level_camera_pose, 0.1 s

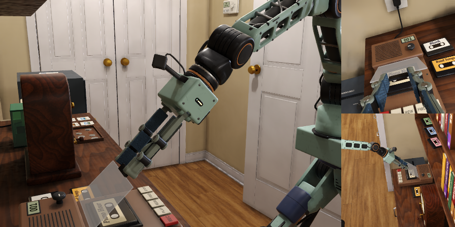R -70 226 562, -65 70 -29, -41 0 91, 40. Camera 367, 0 24 97, 100 0 0
R483557391435570471459500591040

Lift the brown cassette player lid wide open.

R476551388434569471459500591034
